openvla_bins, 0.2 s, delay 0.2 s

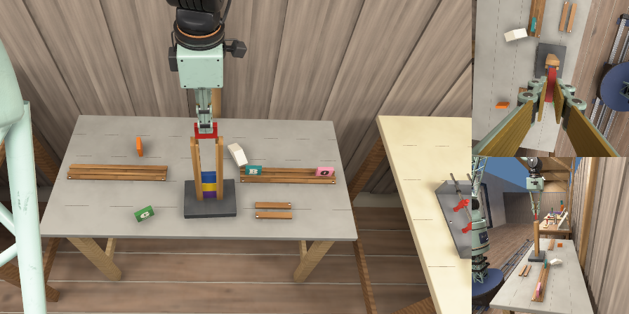R -73 -83 797, -3 57 82, 6 82 -57, 13. Base. Camera 1017, 4 -57 -82

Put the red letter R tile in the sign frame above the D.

128 133 135 128 128 128 1 128 128 128
